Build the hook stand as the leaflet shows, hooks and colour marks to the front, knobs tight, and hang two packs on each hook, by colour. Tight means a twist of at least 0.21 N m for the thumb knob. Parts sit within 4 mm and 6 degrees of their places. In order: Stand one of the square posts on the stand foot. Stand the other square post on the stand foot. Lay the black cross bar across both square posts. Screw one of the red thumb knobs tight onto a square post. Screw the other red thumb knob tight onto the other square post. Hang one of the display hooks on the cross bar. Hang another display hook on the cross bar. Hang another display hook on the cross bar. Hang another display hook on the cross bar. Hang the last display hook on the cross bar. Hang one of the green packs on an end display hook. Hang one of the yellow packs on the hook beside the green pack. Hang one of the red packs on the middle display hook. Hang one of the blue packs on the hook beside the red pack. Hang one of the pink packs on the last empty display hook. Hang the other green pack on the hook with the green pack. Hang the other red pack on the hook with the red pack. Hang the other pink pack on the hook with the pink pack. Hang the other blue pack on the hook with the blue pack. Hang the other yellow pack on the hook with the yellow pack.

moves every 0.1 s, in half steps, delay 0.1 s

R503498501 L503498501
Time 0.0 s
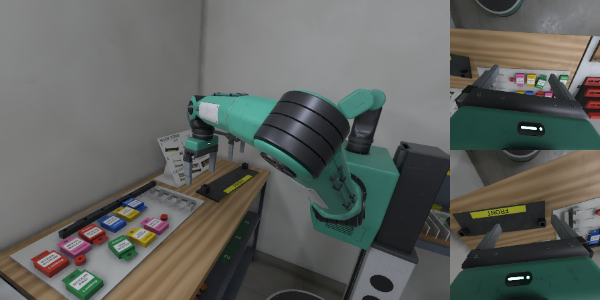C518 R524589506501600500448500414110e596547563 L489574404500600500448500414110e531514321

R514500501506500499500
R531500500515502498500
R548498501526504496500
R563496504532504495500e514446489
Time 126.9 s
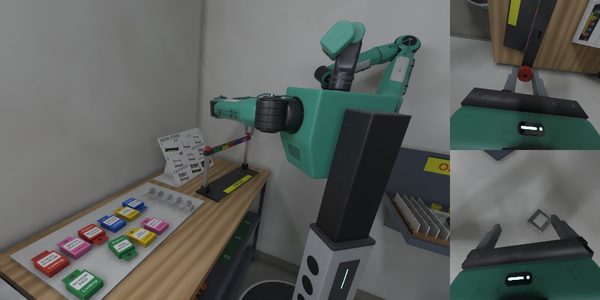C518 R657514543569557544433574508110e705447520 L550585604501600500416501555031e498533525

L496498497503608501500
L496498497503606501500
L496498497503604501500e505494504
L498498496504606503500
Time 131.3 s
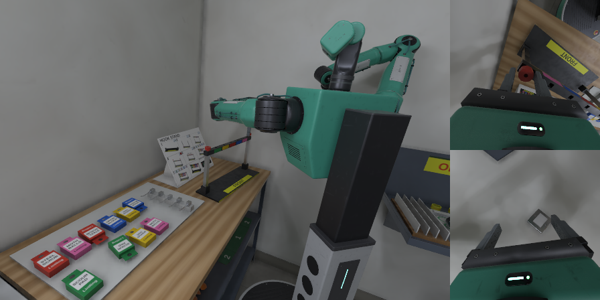C518 R657514543569557544433574508110e705447520 L549585604500600500484500401041e498535525

hold
L501498497500500500485
hold
hold
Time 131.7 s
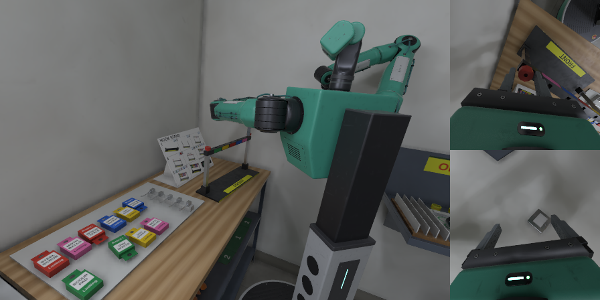C518 R657514543569557544433574508110e705447520 L549585604500600500487500401030e498535525

hold
L499498498500508500500
L499498498502544499500
L501498497503584501500
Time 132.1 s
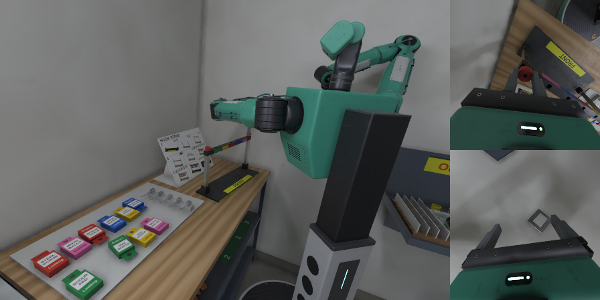C518 R657514543569557544433574508110e705447520 L549585604501600500481500402029e498535525

L501498497503602501500e505494504
L499498498501606502500
L498498496500606500500
L498498496502606499500e502492504
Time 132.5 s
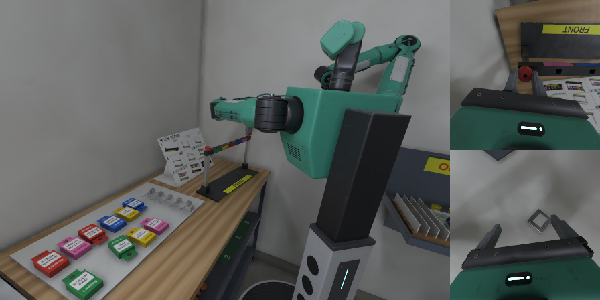C518 R657514543569557544433574508110e705447520 L549585604500600500418500442029e498534525

L498498496502606499500
L498498496501606502500
L498498496501606502500e503492501
L498498496501606502500
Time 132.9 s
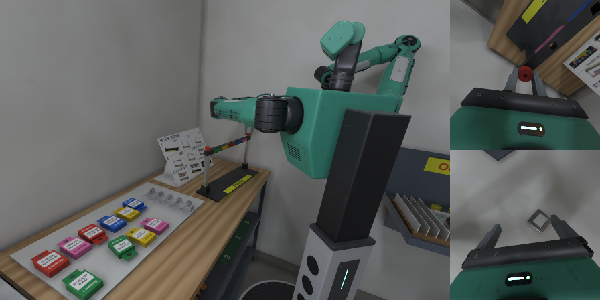C518 R657514543569557544433574508110e705447520 L549585604501600500402501518029e498533525

L496498497501606502500
L496498497501606502500
L496500497503606501500e505496504
L498500496503606501500
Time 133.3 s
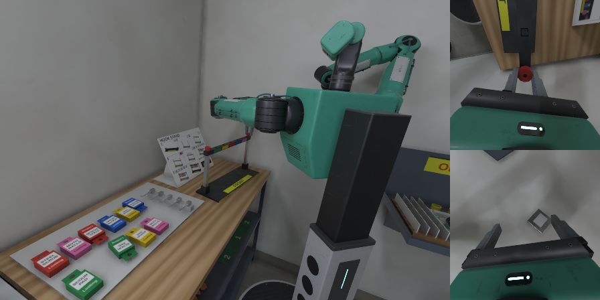C518 R657514543569557544433574508110e705447520 L549585604501600500444501583029e498532525

L498500496503606501500
L498498496501606502500e503490501
L497498499501608502500
L497498499503608501500
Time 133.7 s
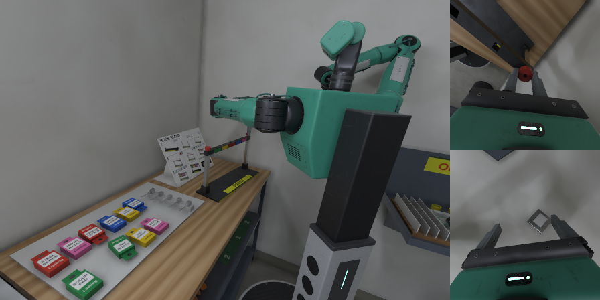C518 R657514543569557544433574508110e705447520 L549585603501600500511500599029e498531525

L499498498503606501500
L499498498503604501500e504496503
L499498498503606501500
L499498498501600502500
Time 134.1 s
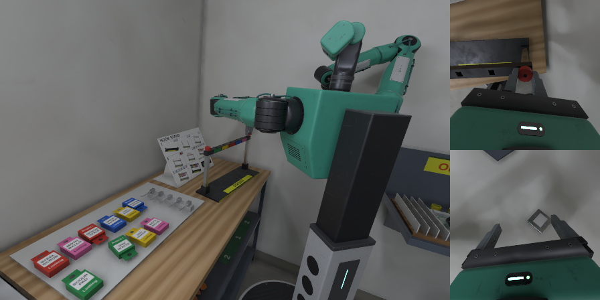C518 R657514543569557544433574508110e705447520 L549585603501600500584500554029e497530525

L500498500501562502500
L500498500500522500500
hold
hold
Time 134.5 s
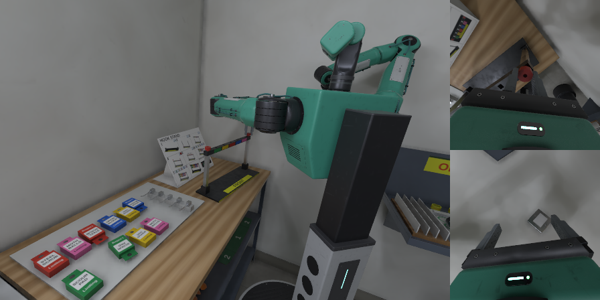C518 R657514543569557544433574508110e705447520 L549585603501600500598499518029e498530525

L499498498500500500500
hold
hold
hold
L501498497500498500512
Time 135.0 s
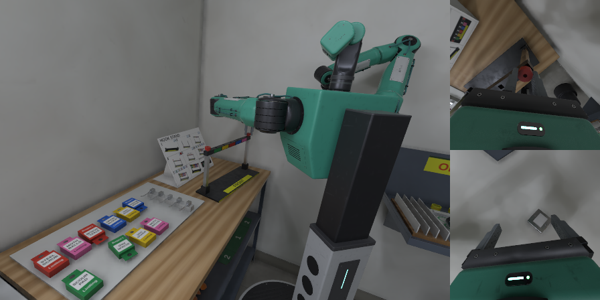C518 R657514543569557544433574508110e705447520 L549585603501600500599499517029e498530525

hold
hold
L499498498500500500500
L499498498500498500500
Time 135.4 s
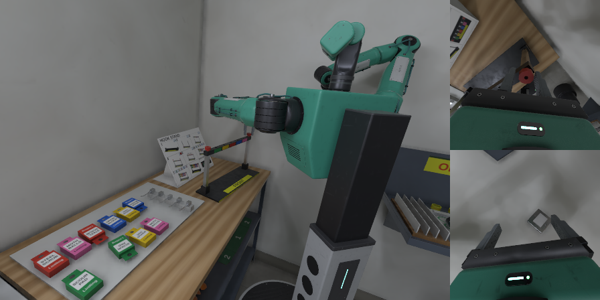C518 R657514543569557544433574508110e705447520 L549585604501600499598499518041e498530525

L501498497500464500500
L501498497500422500500
L501498497500400500500
L500498496500396500500e504500503
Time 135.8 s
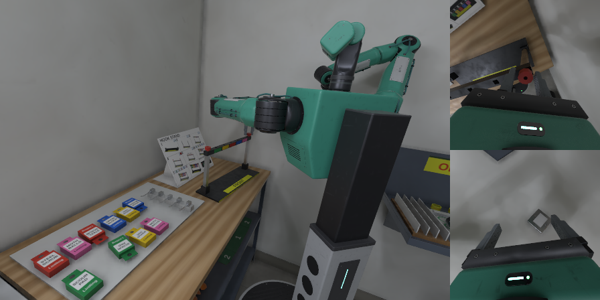C518 R657514543569557544433574508110e705447520 L549585604501600500585500553041e498531525

L498500496500396500500
L498498496500394500500
L501498497498396501500
L499498498498396501500e508504503
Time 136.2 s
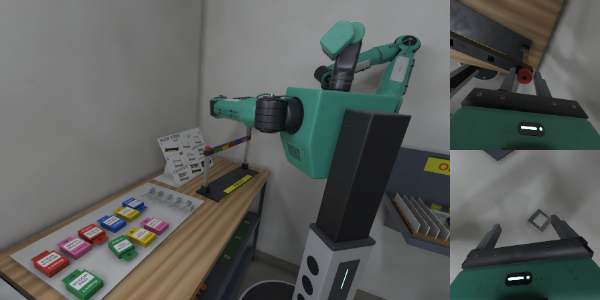C518 R657514543569557544433574508110e705447520 L549585604500600500513500599041e498532525

L499498498499396498500
L501498497499394498500e502502499
L500498496500396500500
L498496496500396500500
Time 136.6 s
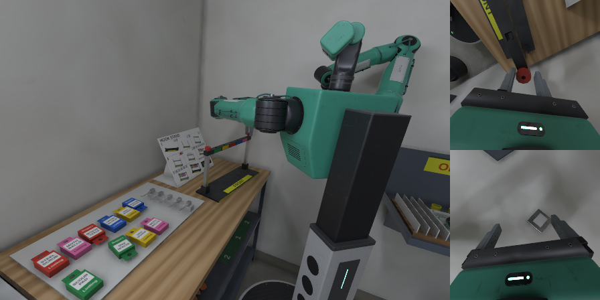C518 R657514543569557544433574508110e705447520 L549585604501600500447501585041e498533525

L499498498500394500500
L499500498500396500500e506502503
L501498497499396498500
L500496496499396498500
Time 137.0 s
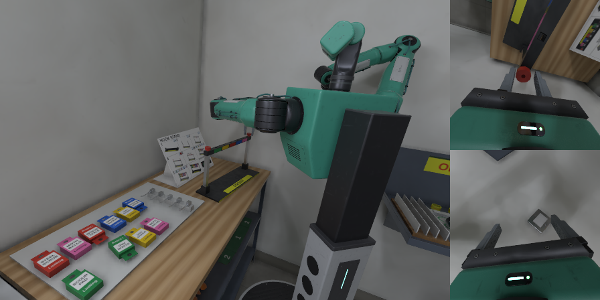C518 R657514543569557544433574508110e705447520 L549585604500600500402500522041e498534525

L498498496498396501500
L499500498498396501500e508504503
L501498497500396500500
L501496497502396499500
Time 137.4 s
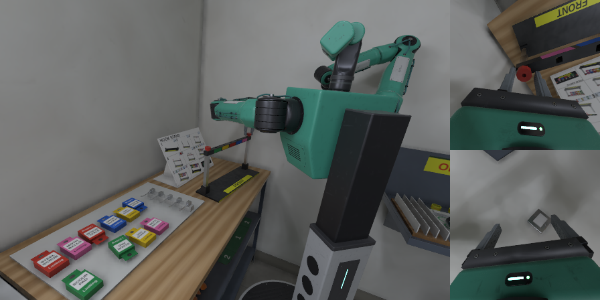C518 R657514543569557544433574508110e705447520 L549585604500600500421500439041e499535525

L500498496499394498500
L498498496499398498500e506506503
L499500498500424500500
L501498497500458500500
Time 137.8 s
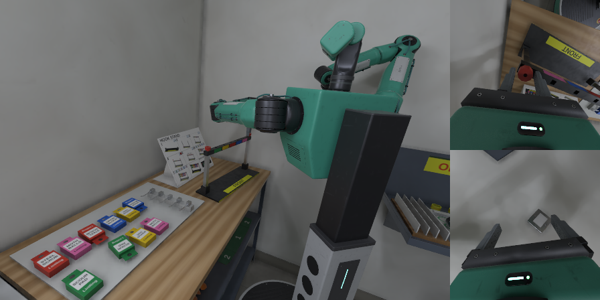C518 R657514543569557544433574508110e705447520 L549585604500600500480500402041e499537525

L501498497500484500500
hold
hold
L500498496500500500485
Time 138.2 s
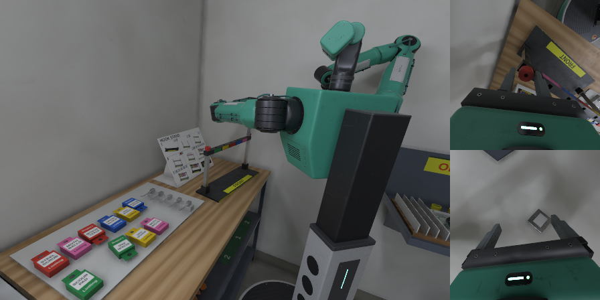C518 R657514543569557544433574508110e705447520 L549585604500600500487500401041e499537525

hold
hold
hold
L499498498500504500500
L499498498502536499495
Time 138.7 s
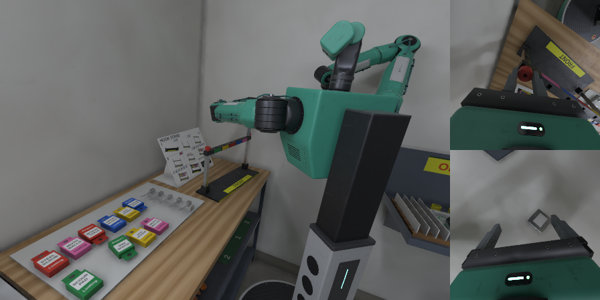C518 R657514543569557544433574508110e705447520 L549585604500600500487500401031e499537525

L499498498502578499500
L501498497503602501500e502488504
L501498497503606501500
L499498498502606499500
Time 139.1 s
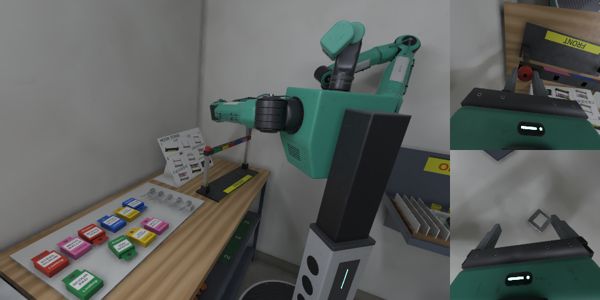C518 R657514543569557544433574508110e705447520 L549585604500600500434500425031e498536525

L499498498500606500500
L499498498501606502500e503490501
L498498496503606501500
L498498496503606501500
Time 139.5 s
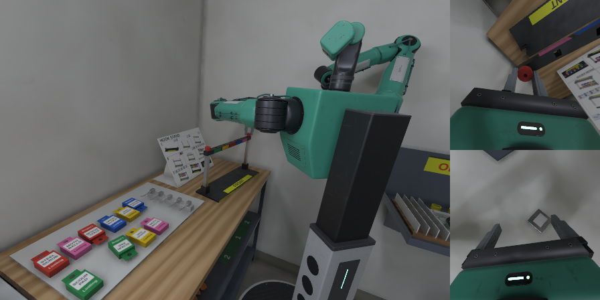C518 R657514543569557544433574508110e705447520 L549585604501600500400501494031e498534525

L498500496501606502500
L498500496501608502500e503492501
L495500496501606502500
L496500497501606502500
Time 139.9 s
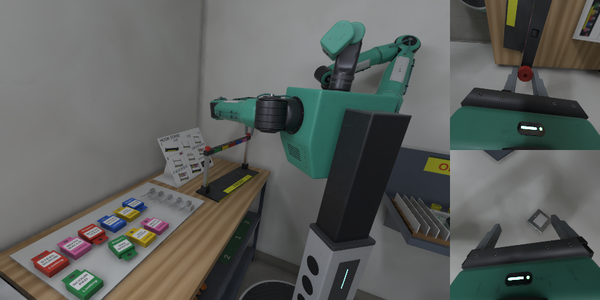C518 R657514543569557544433574508110e705447520 L550585604501600500420501560031e498534525

L496500497501606502500
L496500497503606501500e500492500
L496500497503606501500
L496500497503606501500
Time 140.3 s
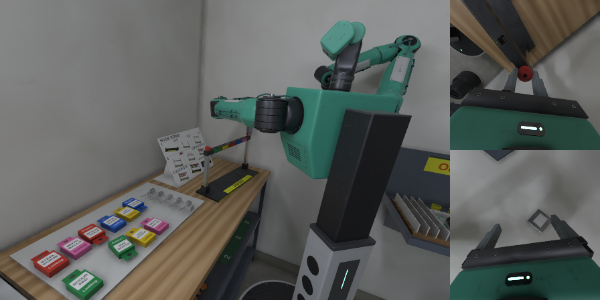C518 R657514543569557544433574508110e705447520 L549585604501600499487501599031e498533525

L497500499503606501500
L497500499503606501500e504494503
L499500498503606501500
L500500500503606501500
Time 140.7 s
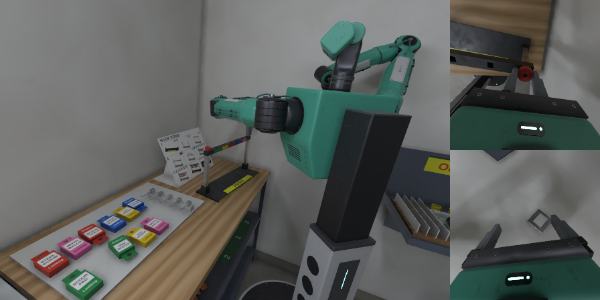C518 R657514543569557544433574508110e705447520 L549585603501600500562500578031e498532525

L498500501503602501500e504494503
L500498500503570501500
L500498500501530502500
hold
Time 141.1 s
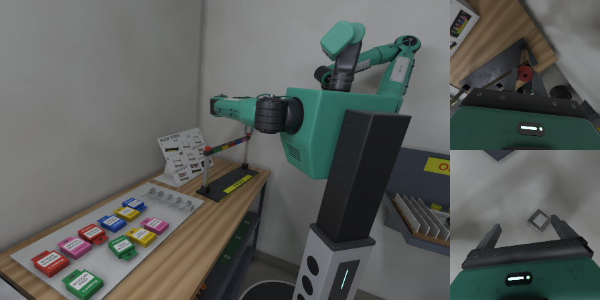C518 R657514543569557544433574508110e705447520 L549585603501600500598499521031e498531525

hold
L501498497500500500500
hold
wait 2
L501498497500500500500
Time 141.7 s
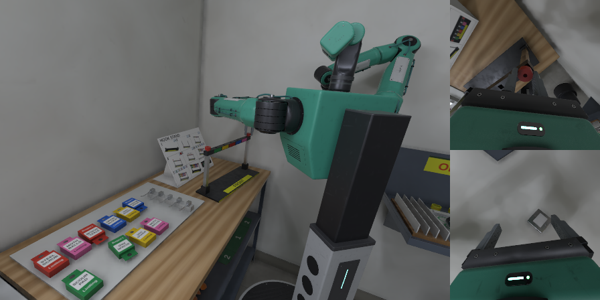C518 R657514543569557544433574508110e705447520 L549585603501600499599499517031e497530525

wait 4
L499498498500500500510
hold
hold
hold
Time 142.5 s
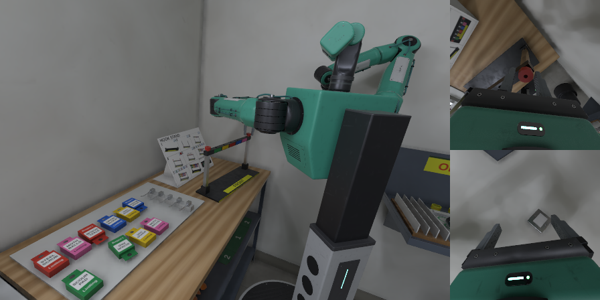C518 R657514543569557544433574508110e705447520 L549585603501600499599499517041e497530525

L501498497500478500500
L499498498501436502500
L499498498501408502500
L499498498500398500500e506504503
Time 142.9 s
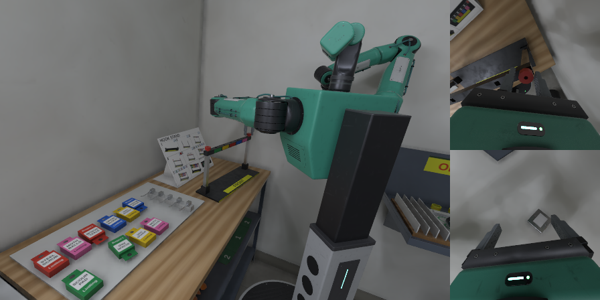C518 R657514543569557544433574508110e705447520 L549585604500600500588500547041e498531525

L499500498499394498500
L499498498499396498500
L500498496500396500500e503502501
L500498496500396500500
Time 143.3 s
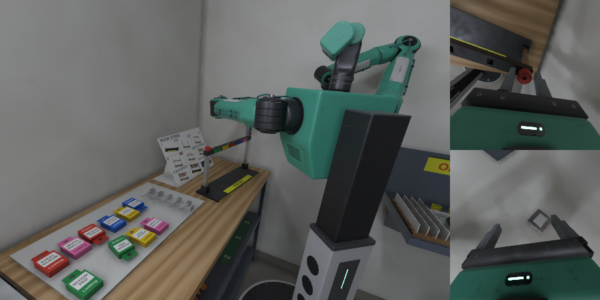C518 R657514543569557544433574508110e705447520 L549585604501600500530500596041e498532525

L499498498500396500500
L499500498497396499500e509504504
L501498497499394498500
L501496497500396500500
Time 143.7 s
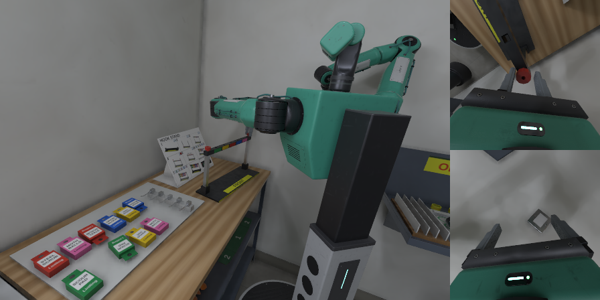C518 R657514543569557544433574508110e705447519 L549585604501600500453501589041e498533525

L498498496500396500500
L498498496500396500500e503502501
L498498496499396498500
L501498497499396498500
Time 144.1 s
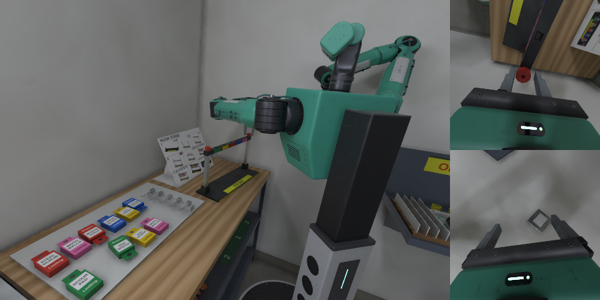C518 R657514543569557544433574508110e705447519 L549585604500600500404500530041e498534525

L501498497498394501500
L499498498498396501500e508502503
L501500497499396498500
L500498496500396500500
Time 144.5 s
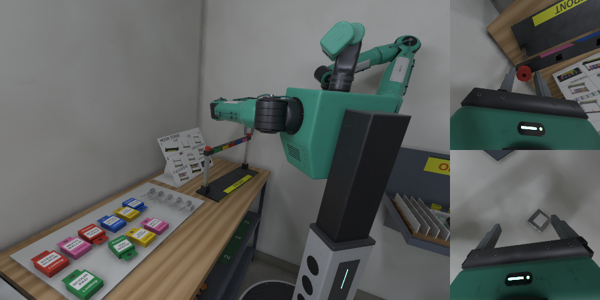C518 R657514543569557544433574508110e705447520 L549585604500600500417500445041e498535525

L500498496500396500500e505510502
L499496498500396500500
L499498498500412500500e505504502
L501498497500446500500
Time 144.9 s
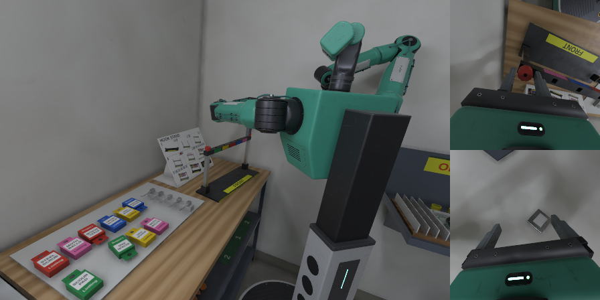C518 R657514543569557544433574508110e705447520 L549585604500600500470500405041e499537525

L500498496500474500500
hold
L499498498
L499498498502500499460
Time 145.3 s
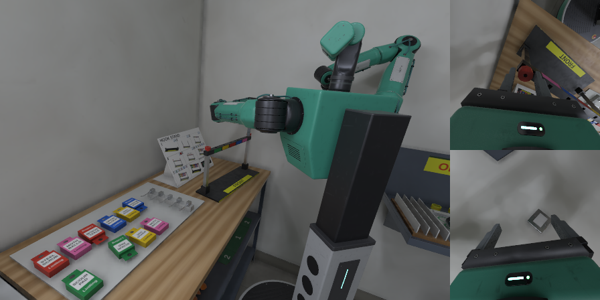C518 R657514543569557544433574508110e705447520 L549585604500600500487500401041e499537525

hold
hold
hold
L501498497500506500500
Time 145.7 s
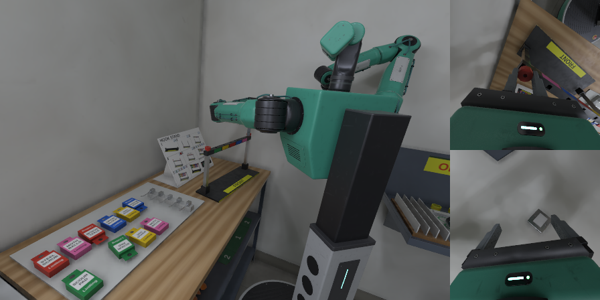C518 R657514543569557544433574508110e705447520 L549585604500600500487500401030e498537525

L501498497500542500500
L499498498500582500500
L499498498500600500500e504492503
L498498496500604500500
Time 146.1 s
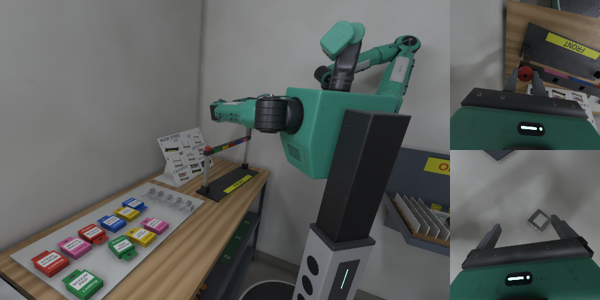C518 R657514543569557544433574508110e705447520 L549585604501600500441500419030e498536525

L498498496501608502500e505490504
L498498496501608502500
L498498496501606502500
L498498496501606502500e504492503
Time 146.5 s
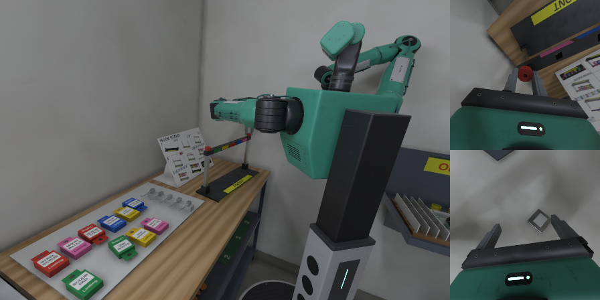C518 R657514543569557544433574508110e705447520 L549585604501600500403501478030e498535525

L498498496501606502500
L498498496501606502500
L495498496501606502500e504494503
L495498496501608502500
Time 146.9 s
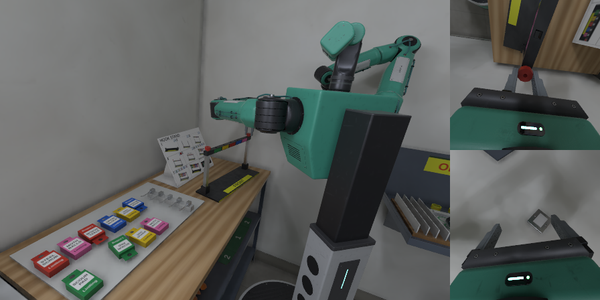C518 R657514543569557544433574508110e705447520 L550585604501600500416501554030e498534525

L495498496501608502500
L496498497503604501500e505492504
L495498498503582501500
L495498498503554501500
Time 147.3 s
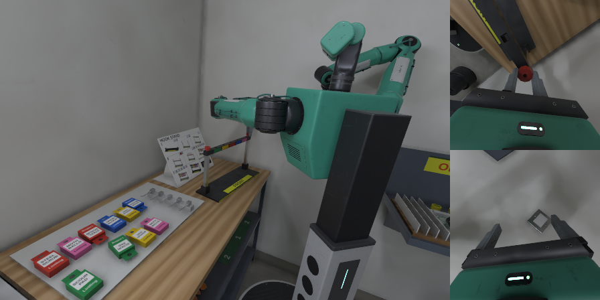C518 R657514543569557544433574508110e705447520 L550585603501600500483501598030e498532525

L496498500501540502500
L497498499501538502500
L497498499501530502500
L497498499501520502500
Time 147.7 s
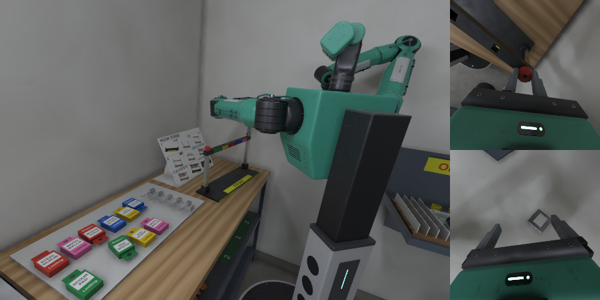C518 R657514543569557544433574508110e705447520 L549585603501600499508501600029e498532525

L497498499501514502500
L497498499503514501500
L496498500503514501500
L496498500503512501500
